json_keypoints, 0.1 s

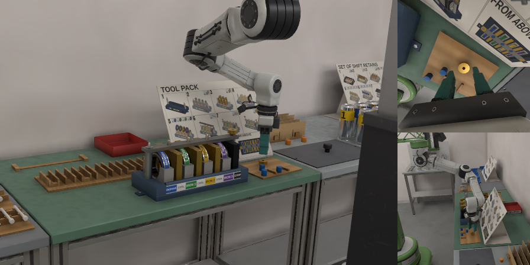R 700 -369 64, 0 0 -100, 69 -72 0, 42. Base. Camera -594 866 584, 78 -57 -26, -58 -81 5
{"arm": {"points": [700.4, -369.1, 184.4, 678.6, -346.7, 64.4, 721.6, -391.6, 64.3]}, "base": [0.0, 0.0, 0.000]}

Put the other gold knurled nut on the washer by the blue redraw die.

{"arm": {"points": [699.7, -369.6, 161.9, 678.2, -347.0, 41.9, 721.3, -391.7, 41.8]}}
